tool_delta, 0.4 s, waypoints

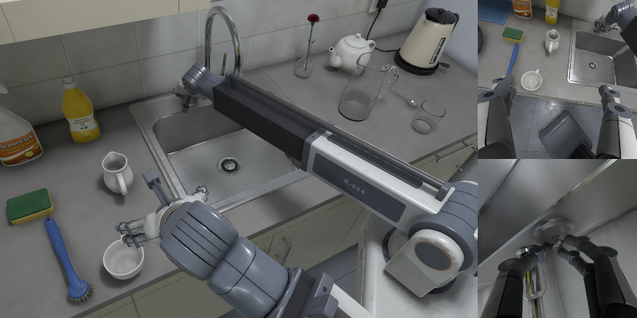R -95 801 962, -15 76 63, -97 -24 5, 13, tips 0 -17 145, 12 19 146, -12 7 147. L -77 539 333, -28 75 60, 82 -14 55, 126, tips 0 75 145, 12 -74 147, -12 -74 147. Camera 1003, 7 76 65, 100 -9 0

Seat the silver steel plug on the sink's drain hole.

R500500500500500500487t500506498i500495499m500497498 L500500500500500500500
